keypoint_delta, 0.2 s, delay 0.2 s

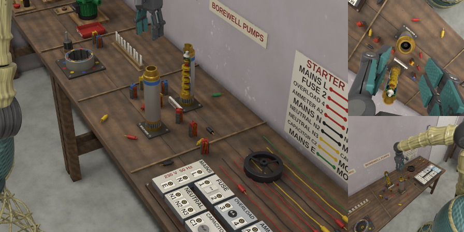R -86 832 1611, 0 100 -1, -79 0 61, 56. Base. Camera 1248, 0 59 80, 100 1 0

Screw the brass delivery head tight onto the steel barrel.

done
